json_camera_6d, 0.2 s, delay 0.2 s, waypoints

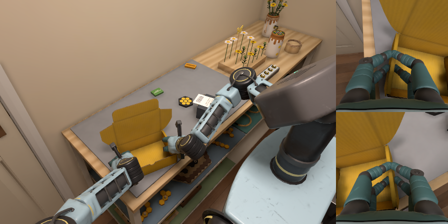R 11 129 992, -32 6 95, 94 -9 32, 0, tips 20 -6 129, 19 3 129, -19 11 131, -19 -9 131. L -183 192 922, -32 6 95, 81 -50 31, 0, tips 19 4 129, 19 -5 130, -19 -11 131, -19 8 130. Base. Camera 846, 0 -73 -69
{"right": {"position": [0.011, 0.129, 0.992], "rotation": [-0.099, -0.995, 0.025, 0.942, -0.085, 0.324], "gripper": 0.000, "thumb": [0.020, -0.006, 0.129], "index": [0.019, 0.003, 0.129], "middle": [-0.019, 0.011, 0.131], "ring": [-0.019, -0.009, 0.131]}, "left": {"position": [-0.183, 0.192, 0.922], "rotation": [-0.491, -0.864, -0.110, 0.811, -0.499, 0.305], "gripper": 0.000, "thumb": [0.019, 0.004, 0.129], "index": [0.019, -0.005, 0.130], "middle": [-0.019, -0.011, 0.131], "ring": [-0.019, 0.008, 0.130]}, "base": [0.000, 0.000, 0.000]}

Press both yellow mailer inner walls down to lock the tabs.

{"right": {"position": [0.009, 0.098, 1.026], "rotation": [-0.331, -0.943, -0.026, 0.785, -0.291, 0.547], "gripper": 0.000, "thumb": [0.018, 0.021, 0.111], "index": [0.019, -0.034, 0.096], "middle": [-0.019, -0.033, 0.095], "ring": [-0.019, 0.033, 0.095]}, "left": {"position": [-0.139, 0.204, 0.912], "rotation": [-0.640, -0.724, -0.257, 0.563, -0.670, 0.484], "gripper": 0.000, "thumb": [0.018, -0.022, 0.110], "index": [0.019, 0.033, 0.096], "middle": [-0.019, 0.032, 0.095], "ring": [-0.019, -0.033, 0.096]}, "base": [0.000, 0.000, 0.000]}
